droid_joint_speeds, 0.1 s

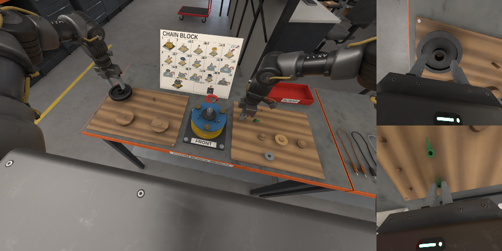R joints 99 17 -127 89 -56 9 74, 559 -182 26, 1 0 -100, -100 2 -1, 13. L joints 100 41 -128 59 -67 22 -72, 599 507 74, 0 0 -100, -3 -100 0, 58. Torso joints 795. Base. Camera 117 13 587, 51 10 -86, 19 -98 0

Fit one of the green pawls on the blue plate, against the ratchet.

[0.25, 0.06, 0.13, 0.22, -0.18, 0.11, 0.11, 1.00, 0.01, 0.02, 0.01, 0.03, 0.00, -0.02, 0.01, 0.47, -0.001, 0.000, 0.000, 0.00]
